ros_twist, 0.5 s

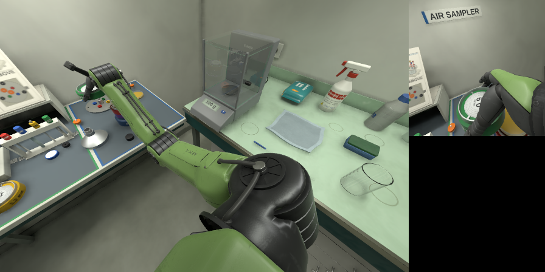R 801 -158 212, 61 48 -63, 71 -69 16, 96, tips 10 -15 121, 21 116 118, 3 106 123, -13 102 120. Base. Camera 101 -60 517, 42 -50 -76, -76 -65 0

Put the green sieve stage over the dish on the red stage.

twist: {linear: {x: 0.001, y: 0.004, z: 0.000}, angular: {x: 0.00, y: 0.00, z: 0.00}}
gripper: {position: 0.096}
thumb: {thumb_x: 0.000, thumb_y: 0.000, thumb_z: 0.000}
index: {index_x: 0.000, index_y: 0.000, index_z: 0.000}
middle: {middle_x: 0.000, middle_y: 0.000, middle_z: 0.000}
ring: {ring_x: 0.000, ring_y: 0.000, ring_z: 0.000}
cmd_vel: {linear: {x: 0.015, y: -0.001}, angular: {z: -0.184}}
